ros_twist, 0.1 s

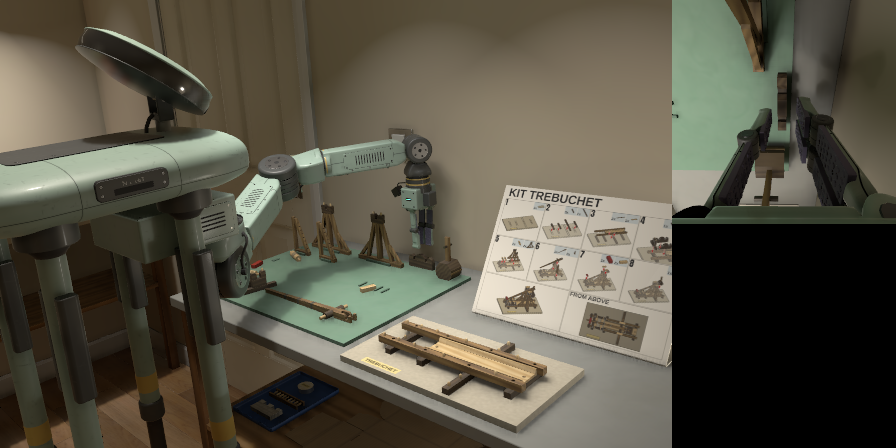R 843 -31 907, 0 0 -100, 100 1 0, 26. Base. Camera -460 -1110 1454, 65 71 -28, 71 -69 -8

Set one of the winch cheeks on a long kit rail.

twist: {linear: {x: -0.007, y: 0.001, z: -0.051}, angular: {x: 0.00, y: 0.00, z: 0.00}}
gripper: {position: 0.026}
cmd_vel: {linear: {x: 0.000, y: 0.000}, angular: {z: 0.00}}
